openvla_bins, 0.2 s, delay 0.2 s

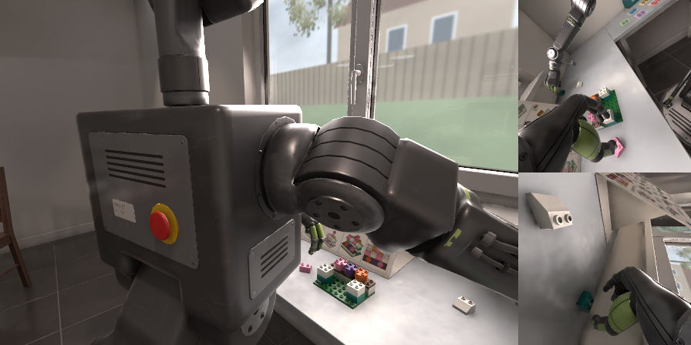R 627 254 693, 67 55 50, -49 -18 85, 31, tips 15 15 124, 15 78 126, 6 44 75, -10 40 66, -22 39 59. L 127 207 757, 3 97 23, -75 -12 64, 41, tips 14 -19 124, 24 -75 126, 7 -74 125, -10 -40 66, -21 -39 59. Base. Camera 1234, -3 -97 -22

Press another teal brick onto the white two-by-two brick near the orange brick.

128 129 128 128 128 128 83 128 128 128 128 128 128 128 128 128 128 128 128 128 128 128 128 128 128 128 128 128 107 128 128 128 128 128 128 128 128 128 128 128 128 128 128 128 128 128 128
